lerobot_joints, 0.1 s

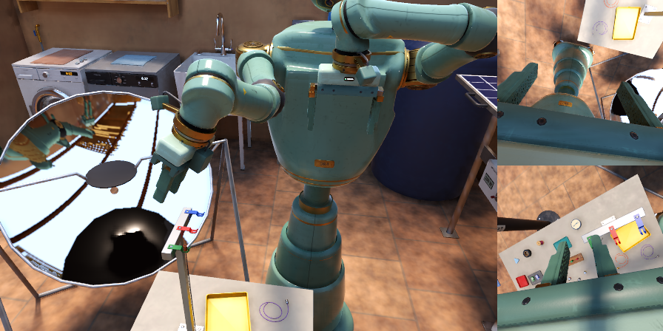R joints 88 -17 45 45 56 130 33, 609 -313 1310, 6 -41 -91, -96 23 -17, 31. L joints 122 9 -94 82 -100 116 -146, 412 -3 1370, 0 0 -100, 0 -100 0, 110. Torso joints 504. Camera 1101 -90 1688, -84 -13 -53, -15 99 0
{"right_j1.pos": 88.1, "right_j2.pos": -17.2, "right_j3.pos": 45.4, "right_j4.pos": 44.8, "right_j5.pos": 56.1, "right_j6.pos": 130.4, "right_j7.pos": 32.8, "right_grip.pos": 28, "left_j1.pos": 121.6, "left_j2.pos": 9.0, "left_j3.pos": -94.4, "left_j4.pos": 81.6, "left_j5.pos": -99.7, "left_j6.pos": 116.4, "left_j7.pos": -146.3, "left_grip.pos": 100, "t1.pos": 504.3}

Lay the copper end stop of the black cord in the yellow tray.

{"right_j1.pos": 86.3, "right_j2.pos": -17.1, "right_j3.pos": 45.7, "right_j4.pos": 39.6, "right_j5.pos": 58.9, "right_j6.pos": 127.8, "right_j7.pos": 32.5, "right_grip.pos": 28, "left_j1.pos": 121.6, "left_j2.pos": 9.0, "left_j3.pos": -94.4, "left_j4.pos": 81.6, "left_j5.pos": -99.6, "left_j6.pos": 116.4, "left_j7.pos": -146.2, "left_grip.pos": 100, "t1.pos": 504.3}
